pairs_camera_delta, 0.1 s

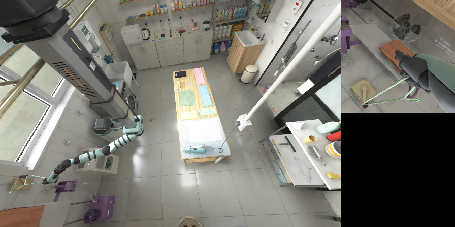R -1111 580 1061, -97 11 21, 6 97 -25, 0, tips 58 98 79, 23 55 72, 5 53 76, -12 52 75, -29 49 70. Base. Camera 2382, -14 -52 -84

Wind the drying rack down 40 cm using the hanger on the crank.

position x=-11 y=-14 z=+11 rotation rx=+3.1 ry=+0.5 rz=-0.9 thumb thumb_x=+0 thumb_y=+0 thumb_z=+0 index index_x=+0 index_y=+0 index_z=+0 middle middle_x=+0 middle_y=+0 middle_z=+0 ring ring_x=+0 ring_y=+0 ring_z=+0 little little_x=+0 little_y=+0 little_z=+0 | base forward=+0 left=+0 turn_left=+0.0
